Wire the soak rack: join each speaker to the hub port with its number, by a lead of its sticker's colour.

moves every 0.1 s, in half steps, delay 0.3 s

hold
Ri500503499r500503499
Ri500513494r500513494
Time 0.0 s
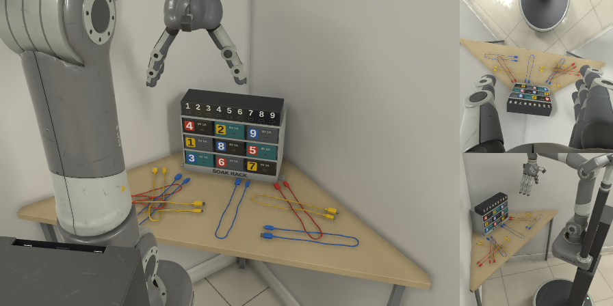C536 R482599457500600500401500511152t500408676i530590678m500590678r470590678e454536362

Ri500521490r500521490
Ri500528482r500528482
Ri500521485r500521485
Ri500512490r500512490
hold
Ri500508494r500508494
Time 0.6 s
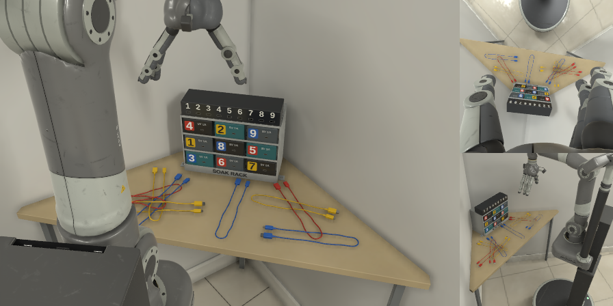C536 R482599457500600500401500511152t500407676i530614666m500590678r470614666e454536362

Ri500507494r500507494
Ri500505496r500505496 B505500500
Ri500503497r500503497 B517500500
B529500500
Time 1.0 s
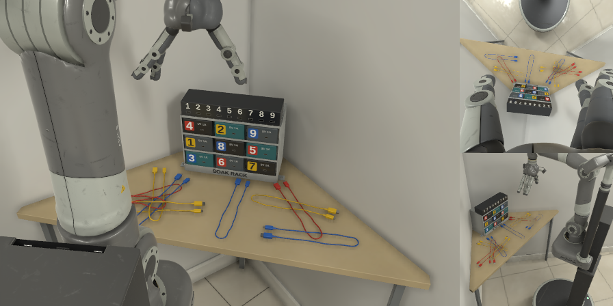C536 R482599457500600500401500511152t500407676i530621661m500590678r470621661e454536362

Ri500502498r500502498 B532500499
B523500499
Ri500504496r500504496
hold
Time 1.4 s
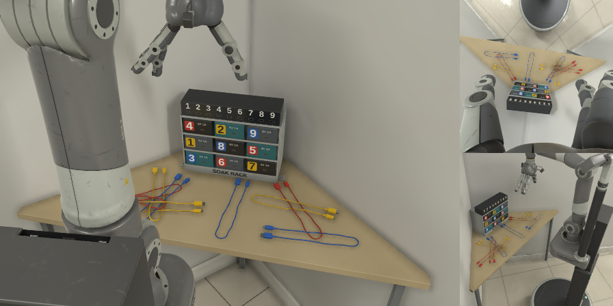C536 R483599465500600500401500511152t500407676i530622660m500590678r470622660e455536372

hold
hold
Ri500503497r500503497
hold
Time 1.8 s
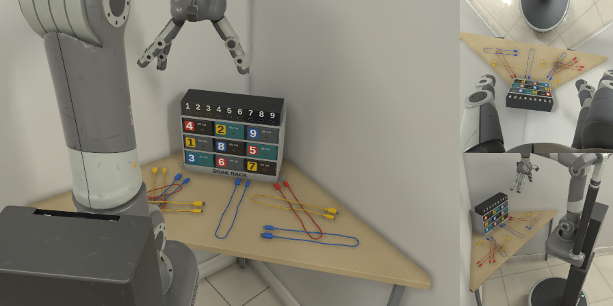C536 R483599468500600500401500511152t500407676i530622659m500590678r470622659e456536374

Ri500503497r500503497
hold
hold
Ri500503497r500503497
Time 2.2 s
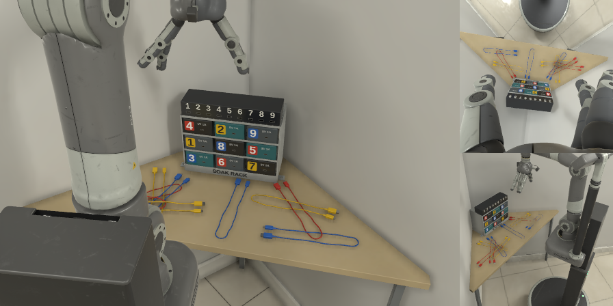C536 R484599469500600500401500511152t500407676i530621660m500590678r470621660e456536374

R500504500500502500500t500507500i500504496m500493500r500504496
R500516500500506500500t500512500i500504496m500488500r500504496
R502530499500512500500t500511500m500489500
R504546500500518500500t500510499m500490499
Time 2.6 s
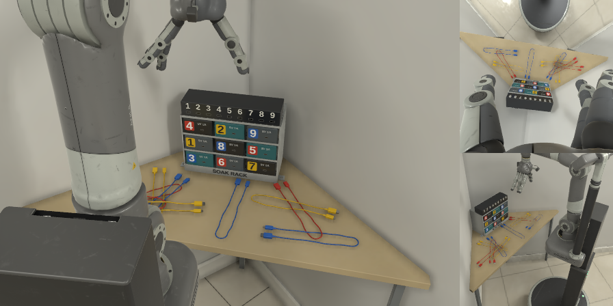C536 R484600469500600500401500512152t500409676i530620661m500589678r470620661e456536374

R504560500502524499500t500508499m500490499
R504574500502530499500t500507500m500489500
R504582500503534501500t500506500m500488500
R506586499503534501500t500507500m500488500
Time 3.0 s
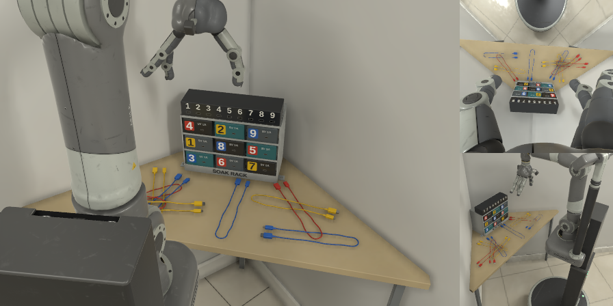C536 R484609469501600500403501525128t500422676i530620661m500574678r470620661e456536374

R506586499502534499500t500507500m500488500
R506586499502536499500t500508499m500488500
R504586500502536499500t500508499m500488500
R504588500502534499500t500509500m500488497
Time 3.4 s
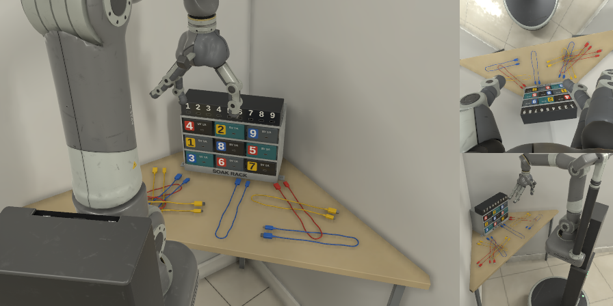C536 R486628469501600501413500550107t500430676i530620661m500560678r470620661e456536377

R506586499502534499500t500509500m500488491
R506586499502536499500t500510500m500488486
R506586499502536499500t500510500m500488485
R507588501502534499500t500510500m500489490
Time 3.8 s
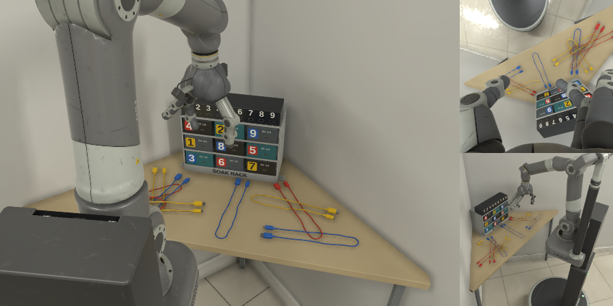C536 R487648469502600501430500571083t500438676i530620661m500545675r470620661e458537383

R506588499502534499500t500510495m500489495
R506586499504534498500t500512490m500490499
R506586499504534498500t500512486m500488500
R504586500502534499500t500513486m500495500
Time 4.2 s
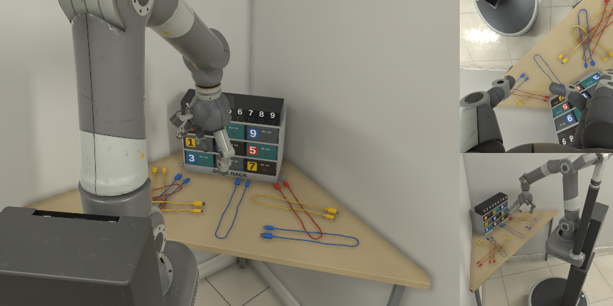C536 R488667469502600501452500588058t500449675i530620661m500530661r470620661e461539394

R505588502502534499500t500511490m500494500
R505588502502534499500t500508495
R506586499502534499500t500506498
R506586499501534497500t500505500
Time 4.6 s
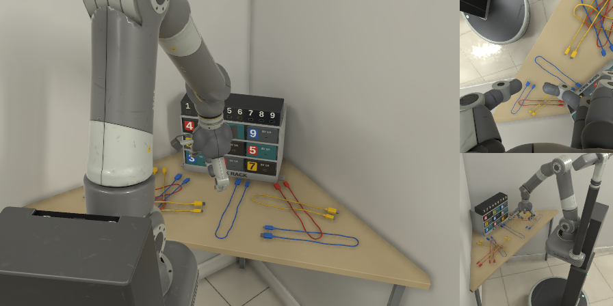C536 R489686469503600501477500597032t500465660i530620661m500521660r470620661e465543407

R506586499501534497500t500506501
R505584502502532499500t500506501
R504578500502528499500t500506500
R504566500502522499500t500505500
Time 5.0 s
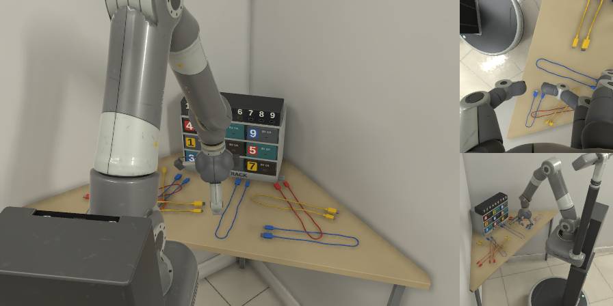C536 R491706469504600500503500600023t500472658i530620661m500518660r470620661e467552423

R502550499502514499500t500501499m500497499
R502536499502508499500t500504497i500502498m500491495r500502498
R502522499t500501499i500505496m500498499r500505496
R500508500t500502501m500502501
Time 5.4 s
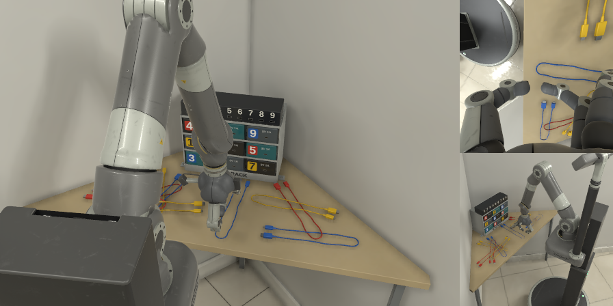C536 R491721469505600499520500598017t500477658i530620661m500518660r470620661e470561435

Rt500501501i500505496r500505496
Rt500501501i500504496r500504496
Ri500502498r500502498
R500510500t500502499m500498499
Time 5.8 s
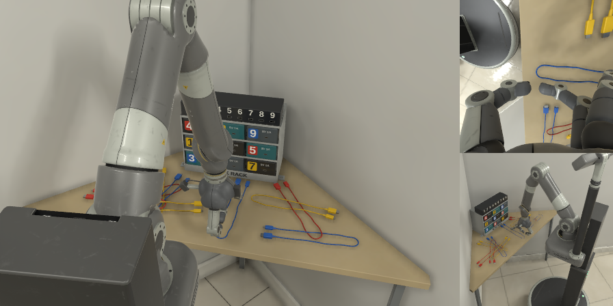C536 R492724469505600500522499598014t500479658i530622659m500516660r470622659e470563437

R501528502500502500500t500504498i500497503m500493497r500497503
R502544504t500502499i500499500m500497499r500499500
R502548504500502500500t500505498i500496504m500493497r500496504
R501542502t500500501i500501499m500503502r500501499
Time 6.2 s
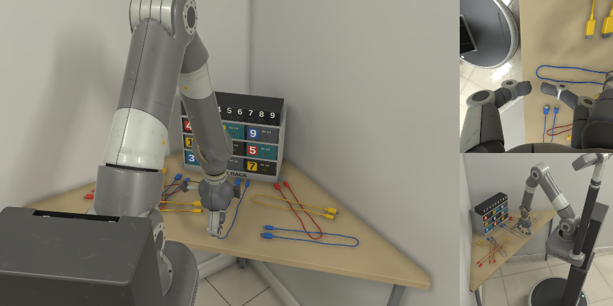C536 R492725469505600500522499598013t500480658i530624657m500517660r470624657e471563438

R500532500i500505496r500505496
R500522500i500504496r500504496
R500514500
R500506500i500501499r500501499
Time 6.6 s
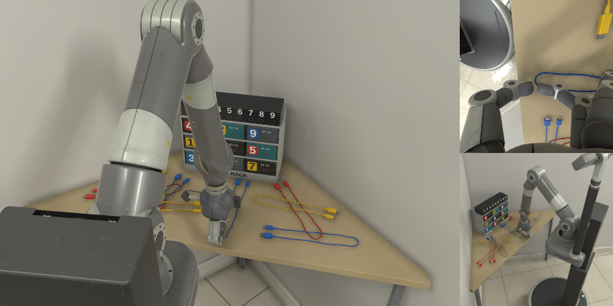C536 R492736470505600500523499597008t500483657i530623659m500514659r470623659e474572446

Ri500504496r500504496
hold
Ri500504496r500504496
hold
Rt500505500i500502498m500495500r500503498
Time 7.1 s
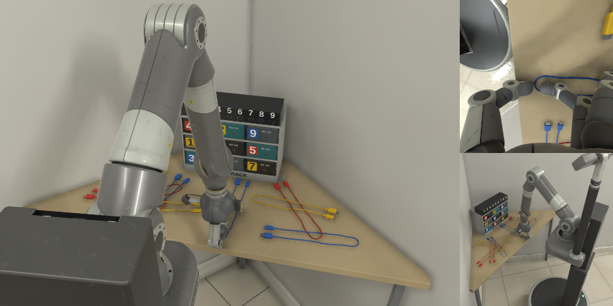C536 R492737470505600500523499597010t500482657i530622659m500516660r470622659e474573447

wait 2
Rt500504500i500503497m500495500
Rt500503500m500495500
Rt500503500m500495500
R500502500t500504500m500495500
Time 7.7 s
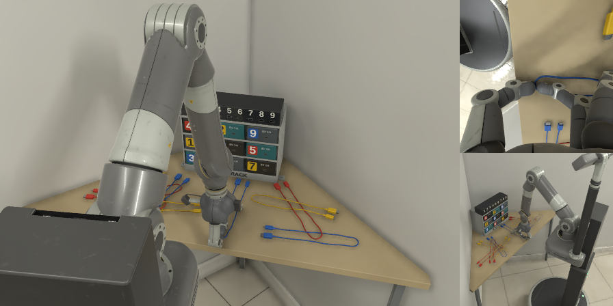C536 R492737470505600500523499597001t500487657i530621660m500511660r470624657e474573447

Rt500504500m500495500
Rt500504500m500495500
Rt500501499m500497498r500499501
Rt500504497i500501499m500493495r500495504
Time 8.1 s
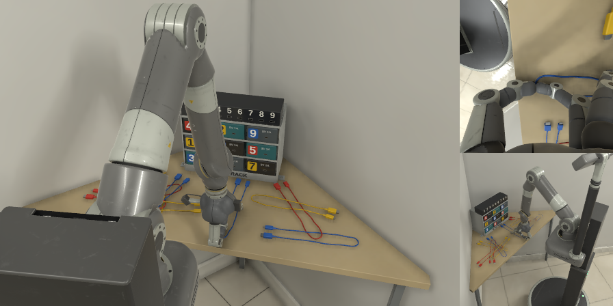C536 R492737470505600500523499597000t500489658i530621660m500507661r470625657e474573446

Rt500506496i500497503m500489493r500493506
R500500500i500493505r500492506
R500496500i500492506r500492506
R499490498i500492506r500492506
R501482497i500492506r500492505
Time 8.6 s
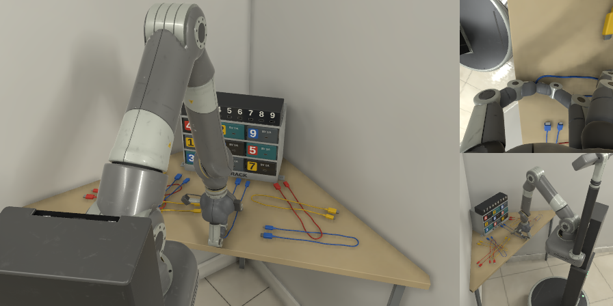C536 R492737470505600500523499597000t500489658i530620662m500507661r470620661e474573446

R500480500i500492505r500492505
R501488502i500493505r500492505
Ri500494504r500492505
Ri500495503r500492505
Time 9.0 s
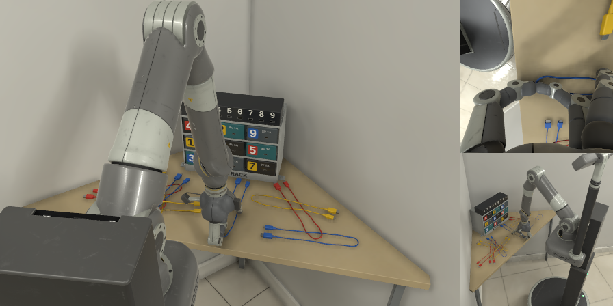C536 R492735469505600500523499597000t500489658i530612667m500507661r470612667e474571445

Ri500499500r500491504
R501490506i500501499r500493504
R505470518502500499500i500499500r500495502
R509450534i500496502
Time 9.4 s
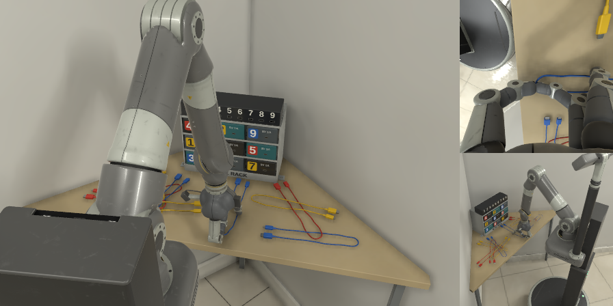C536 R492733470505600500523499597000t500489658i530604672m500507661r470602673e473570444

R512436548504502498500
R516428560504500498500i500495502
R518426568506500499500
R519426569506500499500i500496502
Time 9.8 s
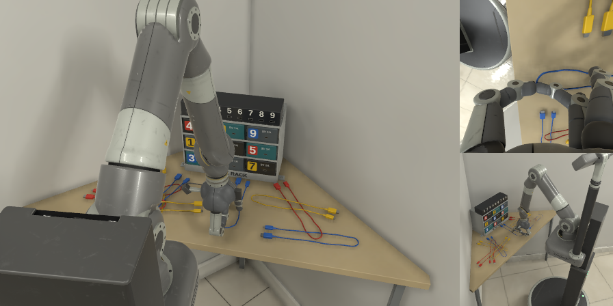C536 R493727474506600501523498597000t500489658i530603673m500507661r470595676e471567441

R520426567506500499500i500496502
R516420560i500497501
R512414548504500498500
R509408534
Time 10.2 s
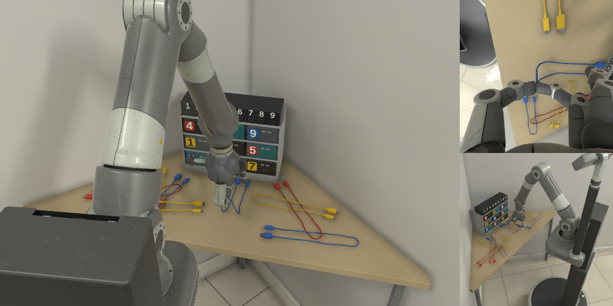C536 R497709490507600506523493597000t500489658i530597675m500507661r470595676e468559434

R504406516
R502414504
R500430500
R500444500
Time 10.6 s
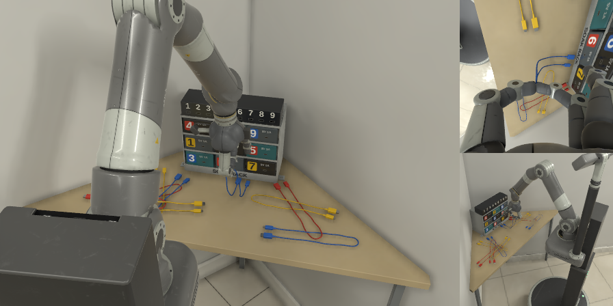C536 R499692498508599508523491597000t500489658i530594676m500507661r470595676e466555428

R500452500
R504454498500498500500
R512448493500494500500
R522442486500488500500
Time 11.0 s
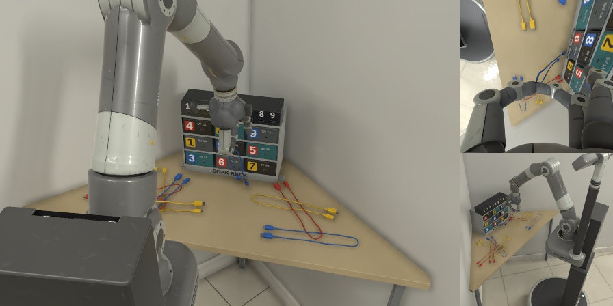C536 R500675499508599508523490597000t500489658i530594676m500507661r470595676e463548418

R534436482500484500500
R544446476498480501500
R554470469499474503500
R564490463501468502500
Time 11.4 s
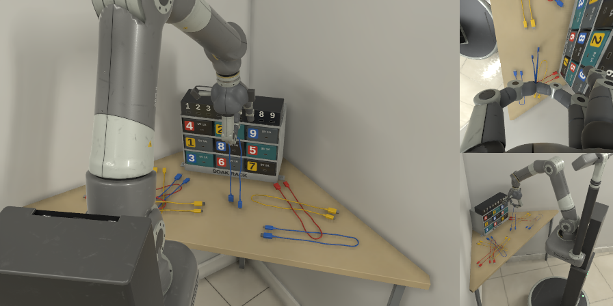C536 R503663497507599509517490598000t500489658i530594676m500507661r470595676e464545411

R575496458500462500500
R586496452500458500500
R596498446500454500500
R602500441500450500500
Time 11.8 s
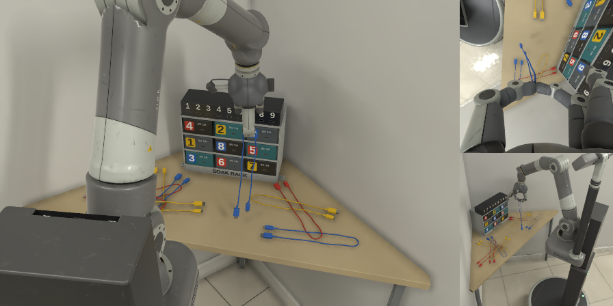C536 R516657490504599511495490599000t500489658i530595676m500507661r470595676e469543406

R602502441500448500500
R603506443500448500500
R603510443499448498500
R602512441497448499500
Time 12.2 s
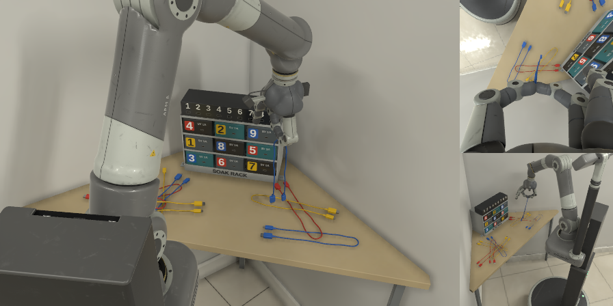C536 R537656478500599512460489591000t500489658i530595676m500507661r470595676e478545404

R602514441498448501500
R600518445500452500500
R593520448500456500500
R579518453500460500500
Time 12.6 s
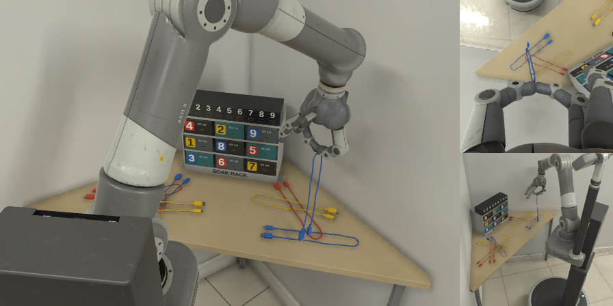C536 R559658465495599510428490569000t500489658i530595676m500507661r470595676e492550405

R569518459501464497500
R551520468501470497500
R524526478499476498500
R496534488500480500500
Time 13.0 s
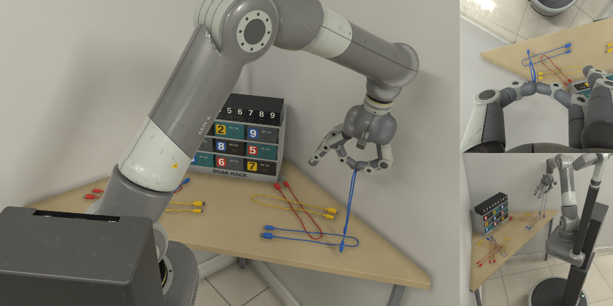C536 R577662455492599508411489545000t500489658i530595676m500507661r470595676e503556405

R470542498500486500500
R444548505499492498500
R422550515
R409552521500498500500
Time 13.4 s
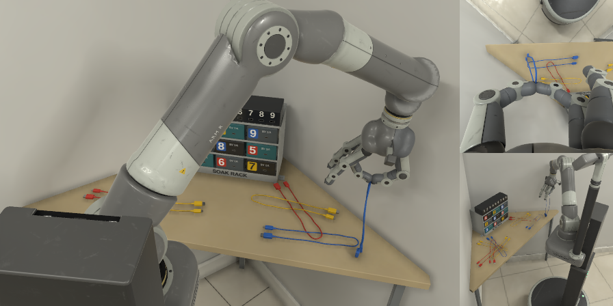C536 R582669450490599506404489525000t500489658i530594676m500507661r470595676e509559404

R408554522e467486515
R409556521
R411558520
R412562518
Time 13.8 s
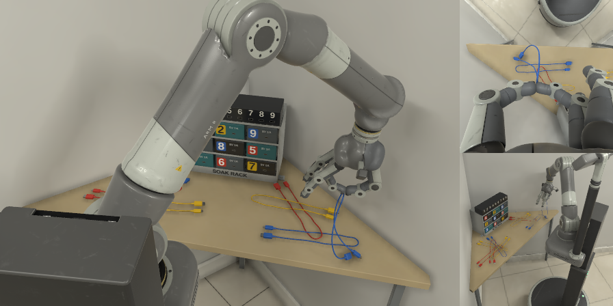C536 R565681453491599506403490522000t500489658i530595676m500507661r470595676e502556406

R413564519
R416566520
R417568519
R421572517
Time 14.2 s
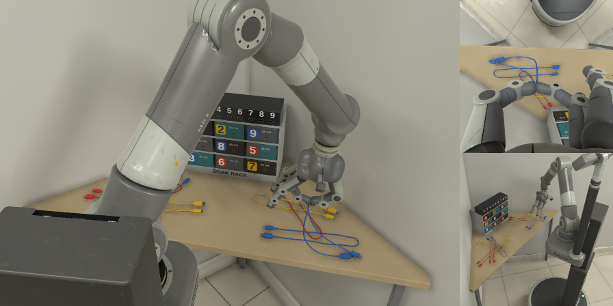C536 R545694457491599506403490522000t500489658i530595676m500507661r470595676e498555410

R424576515
R429578515
R433582515
R446580513
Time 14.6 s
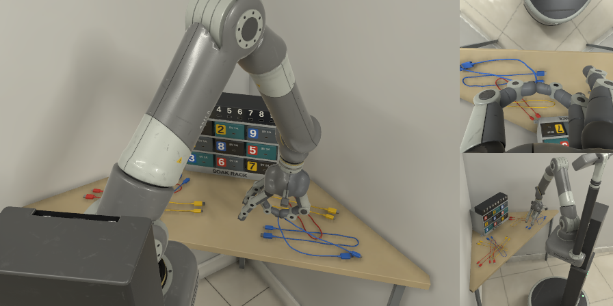C536 R528710461491599505403490522000t500489658i530595676m500507661r470595676e498560418

R461572507
R475560504
R488544502
R494528501
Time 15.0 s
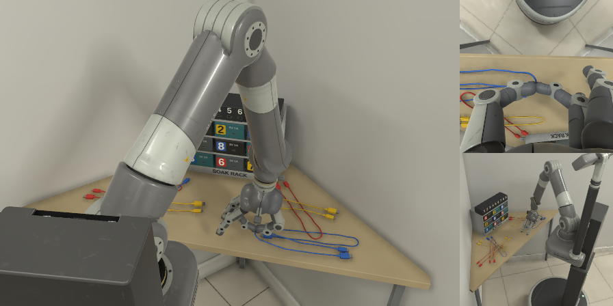C536 R515726464491599505403490522000t500489658i530595676m500507661r470595676e501567427

hold
hold
hold
hold
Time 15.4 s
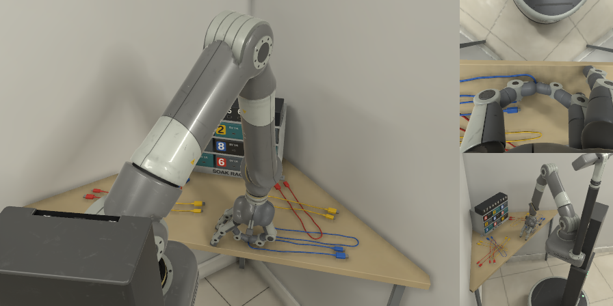C536 R512736465490599506403489522000t500489658i530595676m500507661r470595676e504574432

Rt500503497i500504498m500493495r500506497
Rt500497499i500513494m500503498r500519489
Rt500492500i500520489m500510499r500522487
Rt500491500i500522486m500511499r500522486
Ri500516489r500515489
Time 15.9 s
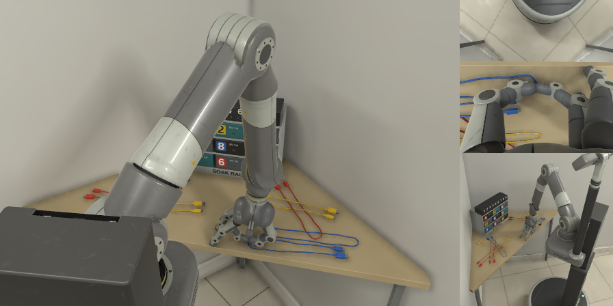C536 R512736465490599506403489522000t500489658i530597675m500507661r470597675e504574432

Rt500496500i500512490
Rr500503497
Rr500504497
hold
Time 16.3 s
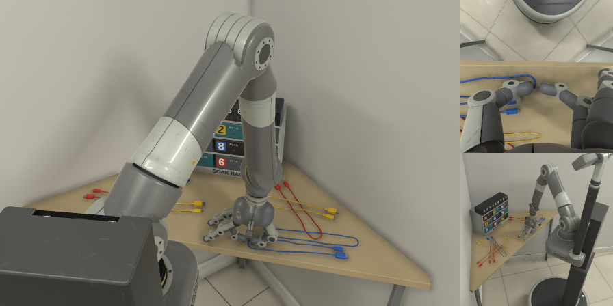C536 R512736465490599506403489522013t500481658i530620661m500517660r470623659e504574432

Rr500503497
R500498500
R500494500
R500482500
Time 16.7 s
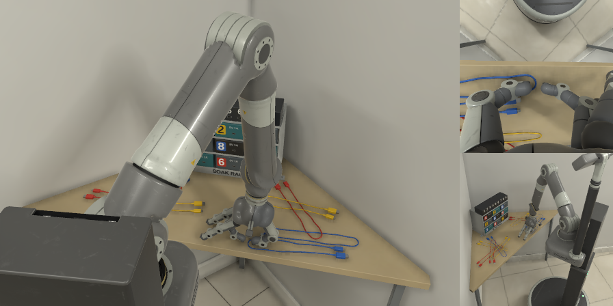C536 R512736465490599506403489522015t500480658i530625657m500518660r470624657e504574432

R500470500e480478492
R500462504
R501458515
R503458544499500498500
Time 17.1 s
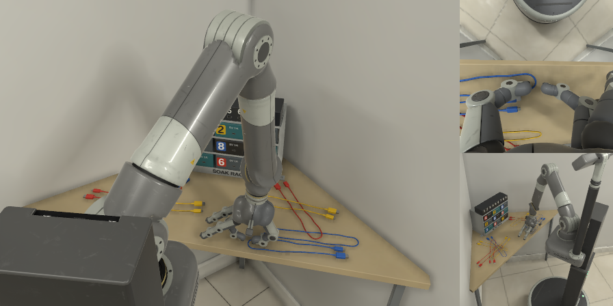C536 R512734465491599506403489522015t500479658i530625657m500518660r470625657e502571431

R506464574500500496500
R507472603499500494500
R508480621498500492500
R508484625499500494500
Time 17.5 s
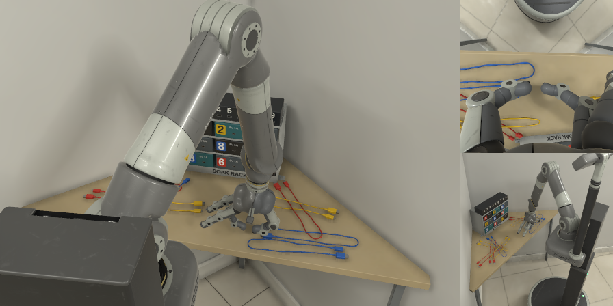C536 R512725471491599506403490522015t500479658i530625657m500518660r470625657e495567431

R508486621501500493500e461538555
R508492604501500493500
R503500587502500495500
R505512556
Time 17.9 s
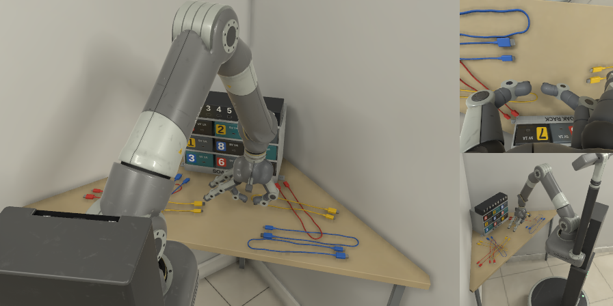C536 R514720497496600505403495522015t500479658i530625657m500518660r470625657e486574443

R504520529501500497500
R501516511
hold
R500500500
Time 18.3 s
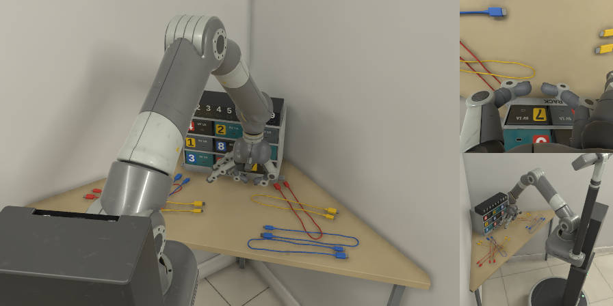C536 R515721514499600505403498522015t500479658i530625657m500518660r470625657e483582450

hold
R500502500t500502500m500498500
R502520499500498500500t500504499i500498502m500495498r500498502
R504540498500496500500t500502500i500500501m500498500r500500501
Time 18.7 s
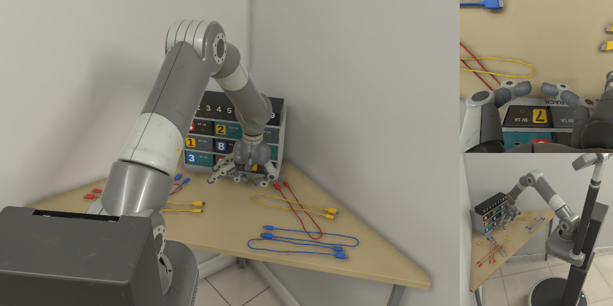C536 R515722514500600505402499522015t500479658i530625657m500518660r470625657e483582450

R504552498500496500500t500504498i500498502m500494497r500498502
R503550501502496499500t500500501i500501500m500501501r500501499
R502540499
R502528499t500499501
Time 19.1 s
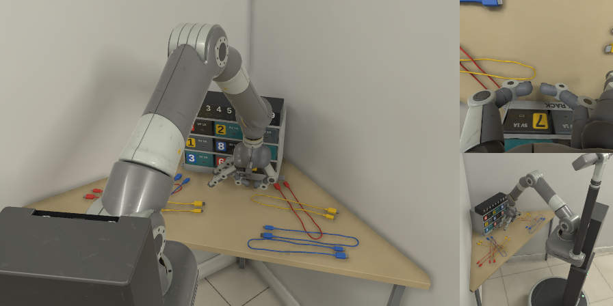C536 R516728514500600505402499520010t500482657i530625657m500515659r470625657e485587453

R500518500
R500512500
hold
hold
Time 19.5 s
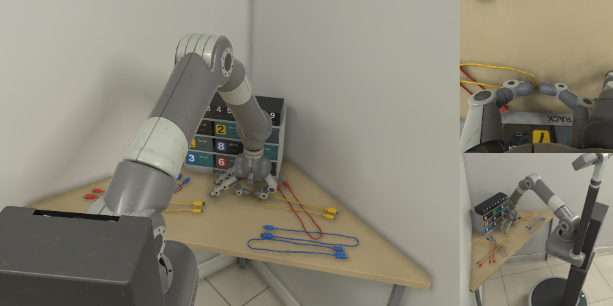C536 R516736514500600505402499519010t500482658i530624657m500516659r470623659e487592455

R500502500t500503501m500497501r500502498
R500504500t500505501m500496501
hold
Rt500504500m500495500
Rt500503500m500495500
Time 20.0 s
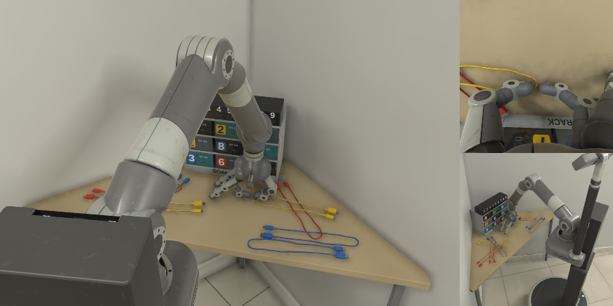C536 R516737514500600506402499519006t500484657i530625657m500514660r470622659e487592455

Rt500503500m500495500
Rt500503500m500496500
Rt500503500m500495500
R499498498t500504500m500495500
